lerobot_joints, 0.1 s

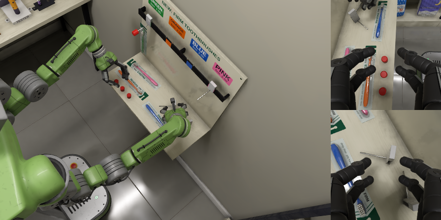R joints 7 11 39 58 63 -102 52, 666 -141 66, 41 47 -78, 87 -46 19, 47, tips 18 -32 147, 18 31 147, -18 31 147, -18 -31 147. L joints 11 -16 95 23 87 -122 41, 539 105 140, 13 -69 -72, -99 -7 -12, 36, tips 18 26 147, 18 -26 147, -18 -26 147, -18 26 147. Torso joints 744. Base. Camera 176 -468 1389, 32 24 -92, 76 -64 10
{"right_j1.pos": 7.1, "right_j2.pos": 10.9, "right_j3.pos": 38.9, "right_j4.pos": 58.2, "right_j5.pos": 62.7, "right_j6.pos": -102.1, "right_j7.pos": 52.4, "right_grip.pos": 37, "right_thumb_x.pos": 18.4, "right_thumb_y.pos": -31.6, "right_thumb_z.pos": 146.6, "right_index_x.pos": 18.4, "right_index_y.pos": 31.2, "right_index_z.pos": 146.8, "right_middle_x.pos": -18.4, "right_middle_y.pos": 31.0, "right_middle_z.pos": 146.8, "right_ring_x.pos": -18.4, "right_ring_y.pos": -31.0, "right_ring_z.pos": 146.7, "left_j1.pos": 10.8, "left_j2.pos": -16.1, "left_j3.pos": 94.9, "left_j4.pos": 23.4, "left_j5.pos": 87.1, "left_j6.pos": -122.2, "left_j7.pos": 40.9, "left_grip.pos": 29, "left_thumb_x.pos": 18.4, "left_thumb_y.pos": 26.3, "left_thumb_z.pos": 146.8, "left_index_x.pos": 18.4, "left_index_y.pos": -26.0, "left_index_z.pos": 146.6, "left_middle_x.pos": -18.4, "left_middle_y.pos": -26.0, "left_middle_z.pos": 146.6, "left_ring_x.pos": -18.4, "left_ring_y.pos": 26.0, "left_ring_z.pos": 146.6, "t1.pos": 743.7, "forward.pos": 0.0, "left.pos": 0.0, "turn_left.pos": 0.0}

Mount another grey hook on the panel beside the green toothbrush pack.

{"right_j1.pos": 1.2, "right_j2.pos": 13.0, "right_j3.pos": 40.3, "right_j4.pos": 58.5, "right_j5.pos": 53.5, "right_j6.pos": -108.6, "right_j7.pos": 48.3, "right_grip.pos": 37, "right_thumb_x.pos": 18.4, "right_thumb_y.pos": -31.4, "right_thumb_z.pos": 146.6, "right_index_x.pos": 18.4, "right_index_y.pos": 31.1, "right_index_z.pos": 146.7, "right_middle_x.pos": -18.4, "right_middle_y.pos": 31.2, "right_middle_z.pos": 146.8, "right_ring_x.pos": -18.4, "right_ring_y.pos": -31.2, "right_ring_z.pos": 146.7, "left_j1.pos": 10.8, "left_j2.pos": -16.2, "left_j3.pos": 94.9, "left_j4.pos": 23.5, "left_j5.pos": 87.1, "left_j6.pos": -122.2, "left_j7.pos": 40.9, "left_grip.pos": 29, "left_thumb_x.pos": 18.4, "left_thumb_y.pos": 25.7, "left_thumb_z.pos": 147.0, "left_index_x.pos": 18.4, "left_index_y.pos": -26.3, "left_index_z.pos": 146.7, "left_middle_x.pos": -18.4, "left_middle_y.pos": -26.3, "left_middle_z.pos": 146.7, "left_ring_x.pos": -18.4, "left_ring_y.pos": 26.3, "left_ring_z.pos": 146.7, "t1.pos": 743.7, "forward.pos": 0.0, "left.pos": 0.0, "turn_left.pos": 0.0}
